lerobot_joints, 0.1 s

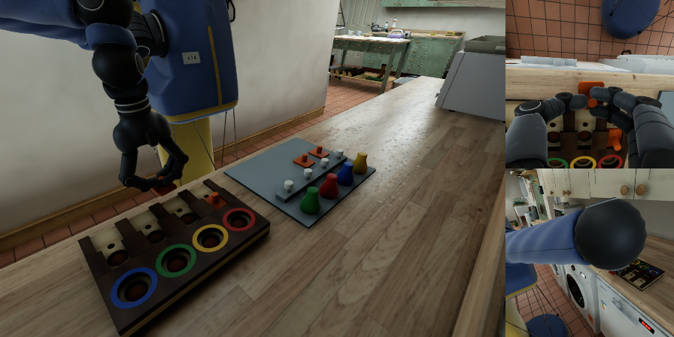R joints 129 65 -127 124 -77 15 53, 595 -409 966, -1 9 -100, -5 100 9, 1, tips 0 -14 158, 15 9 159, -15 11 160. Torso joints 630. Camera 1089 -552 1310, -63 55 -54, 65 76 1
{"j1.pos": 129.0, "j2.pos": 65.0, "j3.pos": -126.9, "j4.pos": 123.9, "j5.pos": -77.0, "j6.pos": 15.3, "j7.pos": 52.9, "grip.pos": 1, "thumb_x.pos": 0.0, "thumb_y.pos": -13.7, "thumb_z.pos": 158.1, "index_x.pos": 15.2, "index_y.pos": 9.4, "index_z.pos": 159.3, "middle_x.pos": -15.2, "middle_y.pos": 10.7, "middle_z.pos": 159.7, "t1.pos": 629.8}

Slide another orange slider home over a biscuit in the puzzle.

{"j1.pos": 128.1, "j2.pos": 65.3, "j3.pos": -127.2, "j4.pos": 123.9, "j5.pos": -76.8, "j6.pos": 14.1, "j7.pos": 52.6, "grip.pos": 0, "thumb_x.pos": 0.0, "thumb_y.pos": -10.0, "thumb_z.pos": 156.2, "index_x.pos": 15.2, "index_y.pos": 6.6, "index_z.pos": 157.7, "middle_x.pos": -15.2, "middle_y.pos": 6.9, "middle_z.pos": 157.7, "t1.pos": 629.9}
